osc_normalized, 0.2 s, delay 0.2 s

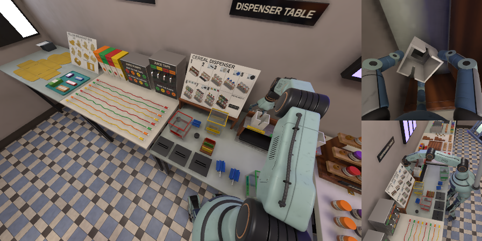R 542 -379 47, 0 0 -100, -31 95 0, 79, tips 0 -50 147, 41 22 147, -41 22 147. Base. Camera 45 205 721, 58 -4 -81, -7 -100 0

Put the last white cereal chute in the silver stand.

[-0.006, 0.001, 0.122, 0.001, 0.001, -0.014, 0.13, 0.000, 0.000, 0.000, 0.000, 0.000, 0.000, 0.000, 0.000, 0.000, 0.000, 0.000, 0.000]
